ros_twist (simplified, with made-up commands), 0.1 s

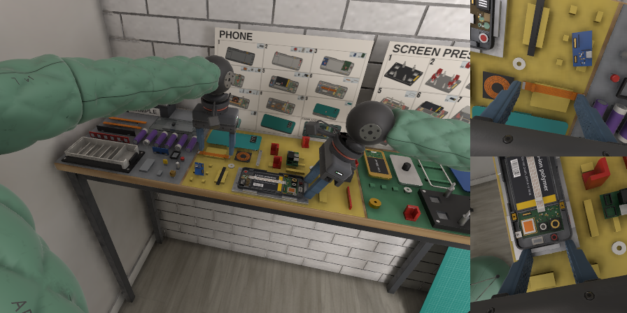R 712 290 19, -1 39 -92, 100 3 0, 46. L 777 550 36, 0 0 -100, -2 100 0, 75. Camera 190 362 488, 77 17 -62, 24 -97 3

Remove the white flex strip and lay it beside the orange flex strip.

right_twist: {linear: {x: 0.000, y: 0.000, z: 0.000}, angular: {x: 0.00, y: 0.00, z: 0.00}}
right_gripper: {position: 0.046}
left_twist: {linear: {x: -0.072, y: -0.175, z: 0.041}, angular: {x: 0.00, y: 0.00, z: 0.00}}
left_gripper: {position: 0.075}
